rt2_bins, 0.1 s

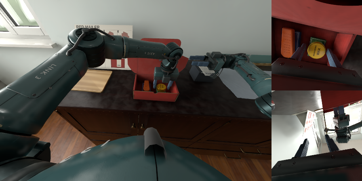R 623 -233 155, 7 100 -7, -100 7 0, 55. L 510 -79 39, 10 0 -99, 4 -100 0, 69. Base. Head 9 46. Camera 109 12 401, 69 10 -72, 15 -99 0

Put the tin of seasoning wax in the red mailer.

0 128 128 128 128 128 128 127 128 128 130 128 128 128 88 128 128 128 128 128
